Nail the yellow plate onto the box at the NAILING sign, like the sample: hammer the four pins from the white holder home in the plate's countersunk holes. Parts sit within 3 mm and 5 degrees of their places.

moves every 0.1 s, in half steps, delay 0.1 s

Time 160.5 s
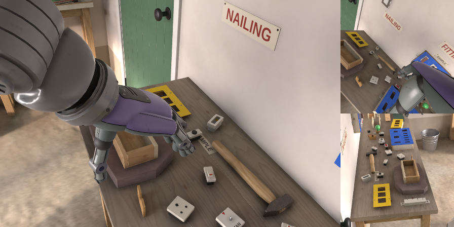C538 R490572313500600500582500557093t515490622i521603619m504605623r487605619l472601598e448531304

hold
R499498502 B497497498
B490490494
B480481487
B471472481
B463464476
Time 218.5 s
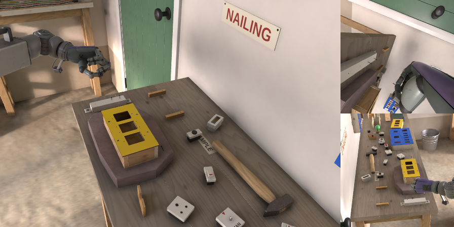C538 R448616443556531423581497558000t518543603i520552602m505545599r492529570l483531562e388596441

R547466435497488498500
R554488425495486497500
R554496421495486497500
R554500421495484497500
R556500422494484498500
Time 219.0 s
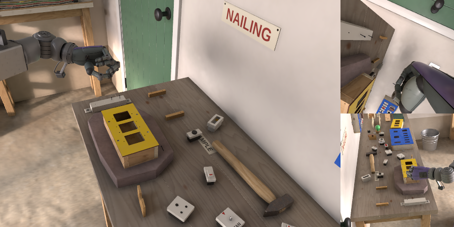C538 R460610427564527429575498567000t518543603i520552602m505546600r492529570l483531562e395591423

R555500424494484498500
R555500424497484498500
R554500421497484498500
R557500420497486498500
R555498424494486498500
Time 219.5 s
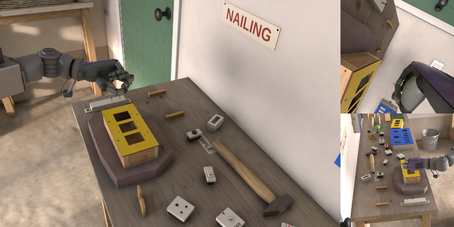C538 R474611408574523437565500576000t518543603i520552602m505546600r492529570l483531562e404592400

R554498425494486498500
R551500426497486498500
R549500429497486498500
R538498446498488499500
R524498463498492499500
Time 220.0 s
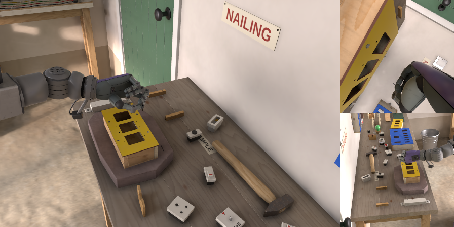C538 R487611391581520445555503583000t518543603i520552602m505546600r492529570l483531562e413593379

R510498481
hold
hold
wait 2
Rm499507507
hold
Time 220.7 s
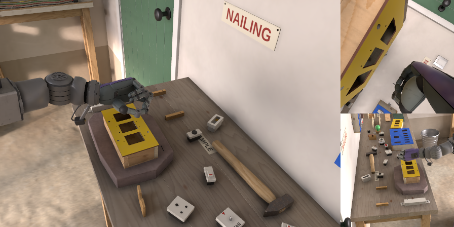C538 R489611388583519447553503584000t518543603i520552602m505546600r492529570l483531562e415593374

hold
Rm500494500
Rm501494500
Rm500494500
Rm499494500
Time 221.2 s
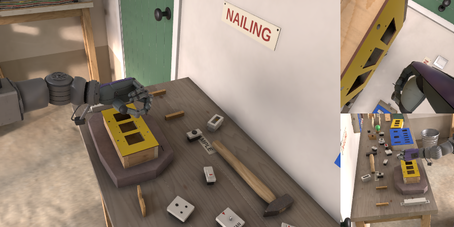C538 R489611388583519447553503584000t518541603i520551602m506550608r492529570l483531562e415593374

Ri500499498m499494500
Rm500494500
hold
hold
Rt500502499m501494499
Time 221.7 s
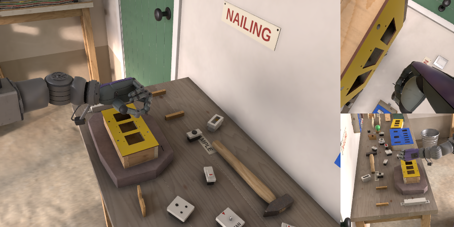C538 R489611388583519447553503584000t518542603i520552602m505544609r492529570l483531562e415593374

Rm501494499
Rm501494499
Rm500498502
Rm499502503
Rl500498502
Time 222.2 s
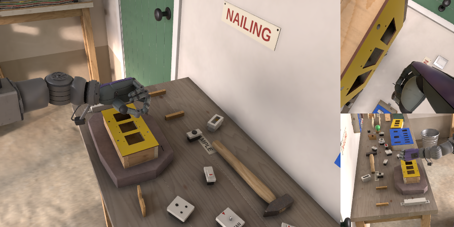C538 R489611388583519447553503584000t518542603i520552602m506538609r492529570l483531562e415593374

hold
Rm500502501
Rm500503501l501499503
Rm500504502
Rm500504502
hold
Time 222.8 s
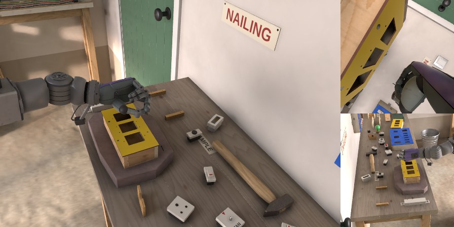C538 R489611388583519447553503584000t518542603i520552602m505542611r492530570l482529564e415593374

hold
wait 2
R501510498
R501524498
R501542498
R499550497
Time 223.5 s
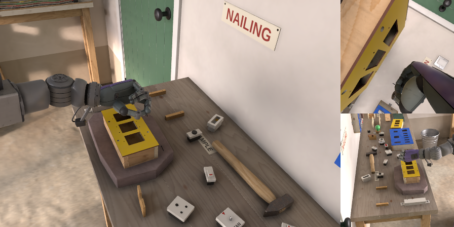C538 R490613388583519447553503584000t518542602i520552602m505543612r492530570l482528565e416595374

R499548497
R499538497502500501500
R499526497
R499514497
R499506497
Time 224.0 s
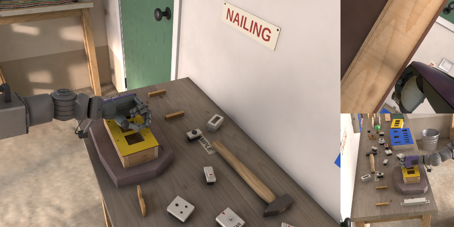C538 R490624388583520447553503584000t518542602i520552602m505543612r492530570l482528565e416603374

hold
hold
hold
hold
R498498499
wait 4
R501498498
R503498499
hold
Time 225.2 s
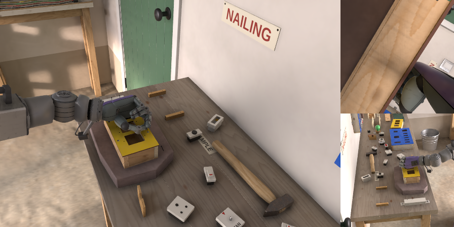C538 R490625388583520447553503584000t518542602i520552602m505543612r492530570l482528565e416604374

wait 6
R499498497
hold
hold
R501498496
hold
hold
hold
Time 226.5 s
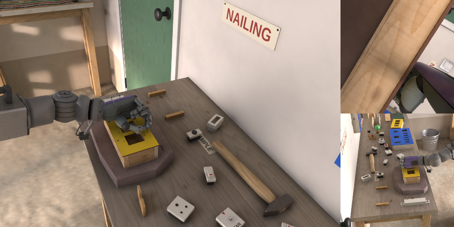C538 R490625388583520447553503584000t518542602i520552602m505543612r492530570l482528565e416604374

hold
R499502497
R499506497
R499510497e500512500
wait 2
Rm500496498
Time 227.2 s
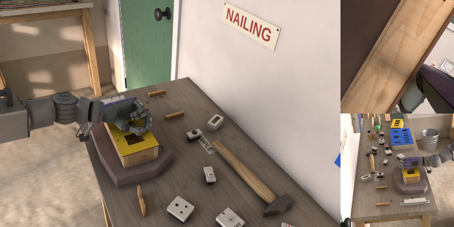C538 R490626388583520447553503584000t518542602i520552602m505543612r492530570l482528565e416606374

Rm500494497
Rm501493497
hold
Rm501497499
R501502498m500501500
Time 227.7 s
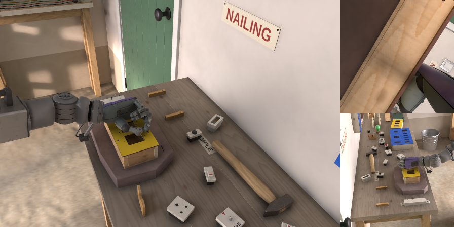C538 R490626388583520447553503584000t518542602i520552602m506537610r492530570l482528565e416606374

hold
hold
hold
hold
R503504499
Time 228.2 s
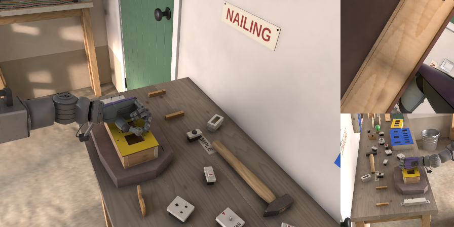C538 R490626388583520447553503584000t518542602i520552602m506538610r492530570l482528565e416606374

R503508499
R501514498e499514502
hold
Rm499505503
Rm499508504
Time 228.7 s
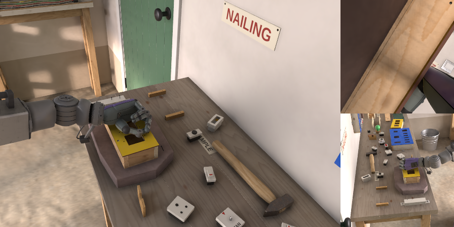C538 R490628388583520447553503584000t518542602i520553603m506538610r492530570l482528565e416607374

Rm499508504
Rm499507503
Rm500502501
R501498498m500496498
R501490498e500492500
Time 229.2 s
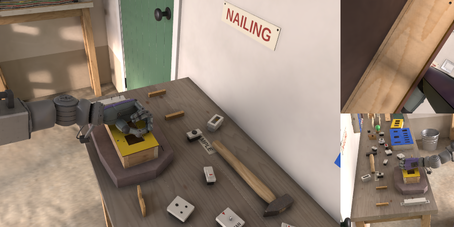C538 R490628388583520447553503584000t517542602i520553603m505547614r492530570l482528565e416607374

R501480498e500482500
R499478497m500498499
Rm500499500
R499496497
Rm500501501
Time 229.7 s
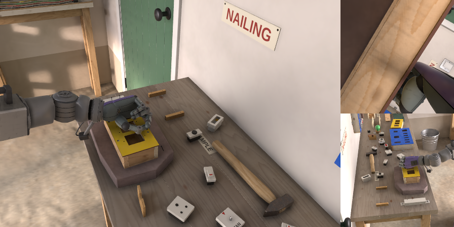C538 R490625388583520447553503584000t517542602i520553603m505540611r492530570l482528565e416604374

hold
Rm500502501
hold
R499490497
R499478497m500501500
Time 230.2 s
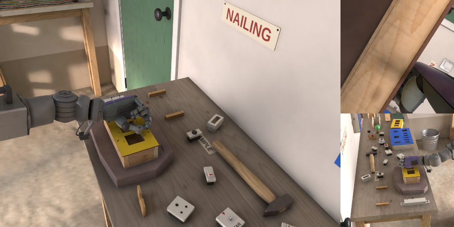C538 R490624388583520447553503584000t517542602i520553603m505541611r492530570l482528565e416604374

R499460497
R501442498
R503436495506504502500
R507436493514510504500
R512452489521516509500
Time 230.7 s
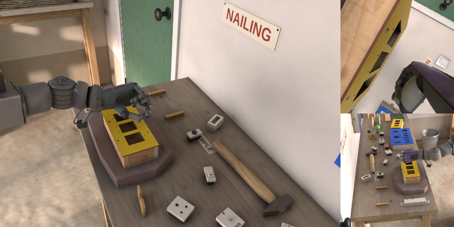C538 R490613388581522446555501584000t517542602i520553603m504540610r492530570l482528565e416595374

R516472487527522510500
R520490484528524511500
R520496484529524510500
R518498483531522511500
R518496483531522511500
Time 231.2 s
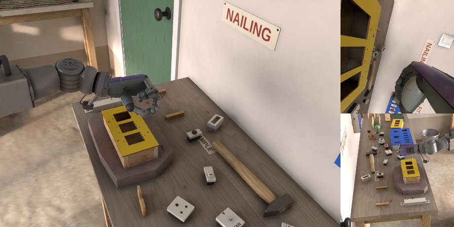C538 R494609384568542440570489571000t517542602i520553603m504540610r492530570l482528565e422586377

R518496483530522513500
R518498483528524511500
R518498483530524513500
R518498483530522513500
R519496482530522513500
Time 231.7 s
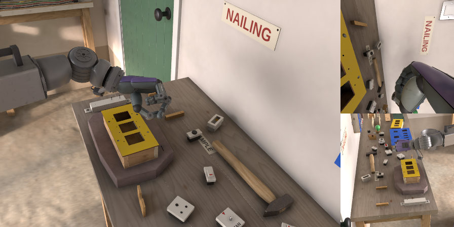C538 R498610381550564442584481551000t517542602i520553603m504540610r492530570l482528565e430580377

R518496480528522511500
R518498480528522511500
R518498480528522511500
R520498480530524513500
R519498482531524511500
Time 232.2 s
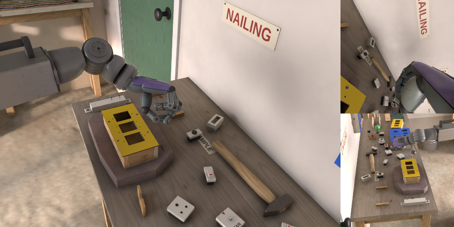C538 R502610377533582453593480529000t517542602i520553603m504540610r492530570l482528565e439574375

R518498480531522511500
R516498479528522511500
R518498480530522513500
R519498479530524513500
R519500479530524513500
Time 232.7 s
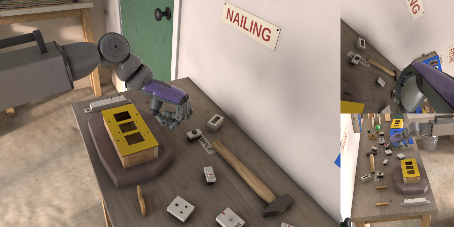C538 R507611373516594471599485505000t517542602i520553603m504540610r492530570l482528565e449568370

R517500478530524513500
R518508480529522510500
R517520478529522510500
R514540483525518509500
R509556487516512508500
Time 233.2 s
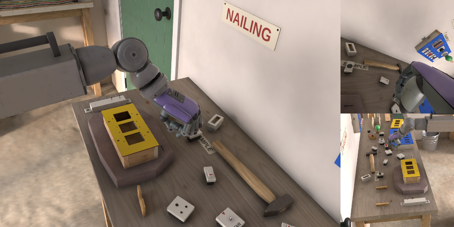C538 R511614369503600495598496483000t517542602i520553603m504540610r492530570l482528565e458566363

R504568493509506504500
R501570496
R499570497
R498568499
R498570499
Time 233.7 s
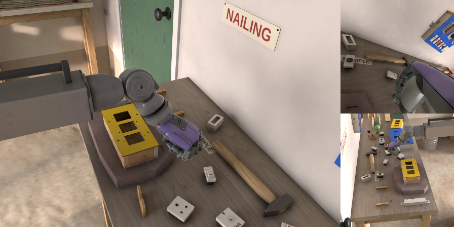C538 R512631368500600501598500479000t517542602i520553603m504540610r492530570l482528565e461579360

R498570499
R499558497
R499544497
R498524499
R498510499
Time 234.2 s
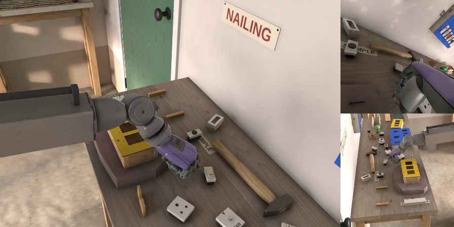C538 R512646368500600500598500479000t517542602i520553603m504540610r492530570l482528565e461592360

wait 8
R498498499
hold
hold
Rm500499499
Rm499492492
Rm499491491
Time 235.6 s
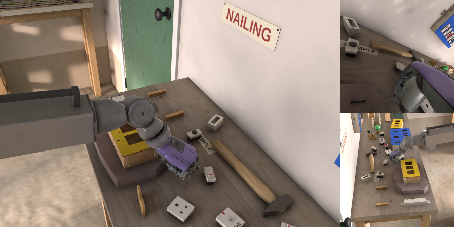C538 R511647368500600500598500479000t517542602i520553603m504540610r492530570l482528565e461594360

R498496499m500492491
Rm501495493
Rm501497494
Rm501497494
Rm501497494
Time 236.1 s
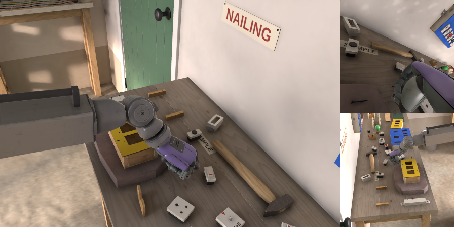C538 R511647369500600500598500479000t518541602i520552602m505532601r492530570l482528565e461594360

Rm500497494
Rm500497494
Rm500497494
Rm500498494
Rm500498494
Rm500498494
R498502499m500498494
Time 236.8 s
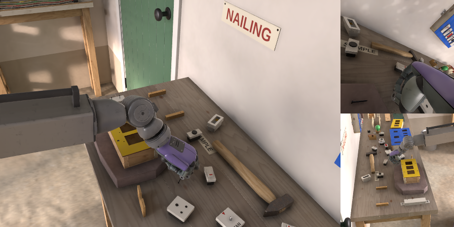C538 R511647369500600500598500479000t518541603i520552602m505530594r492530570l482528565e461594360

R498506499m500498494
R499510497m500499494
R499510497m500499494
R499510497m500499494
R498510499m500499495
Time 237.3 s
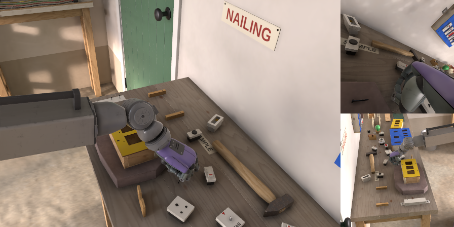C538 R511649368500600500598500479000t518541603i520552602m505530588r492530570l482528565e461595360

R498510499
R498510499
R498510499
R499508497
R499506497
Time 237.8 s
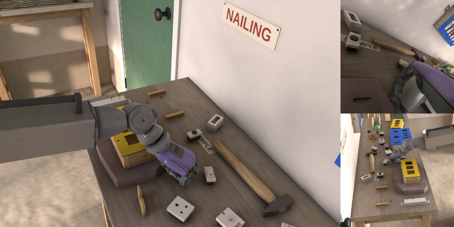C538 R511652369500600500598500479000t518541603i520552602m505529584r492530570l482528565e461598360

R499506497
R498506499
R498506499
R498498499
hold
